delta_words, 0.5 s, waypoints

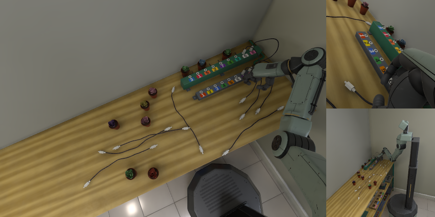R 385 765 413, -5 99 -9, -86 1 51, 14, tips 22 33 128, 23 80 130, 8 53 89, -14 49 79. Base. Camera 840, -10 92 37, 99 11 0

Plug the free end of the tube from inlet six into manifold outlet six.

R right 1 down 14 near 16 tipnear 7 ccw 4 tipleft 4 open 1t500500500i500500500m500500500r500500499 B500500500
